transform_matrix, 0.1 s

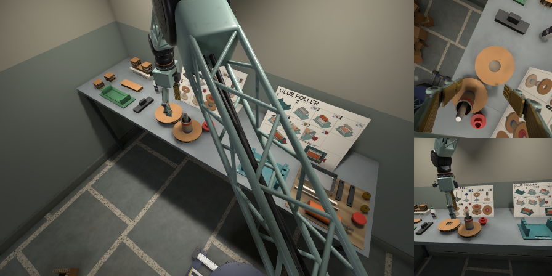R 574 823 149, -1 -2 -100, 95 31 -2, 126. Base. Camera 41 250 864, 50 33 -80, 55 -84 0
matrix: -0.315 0.949 -0.013 0.574 0.949 0.315 -0.019 0.823 -0.014 -0.018 -1.000 0.149; gripper: 0.126
base: 0.000 0.000 0.000

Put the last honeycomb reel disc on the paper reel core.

matrix: -0.171 0.985 -0.004 0.583 0.985 0.171 -0.001 0.864 0.000 -0.004 -1.000 0.107; gripper: 0.166
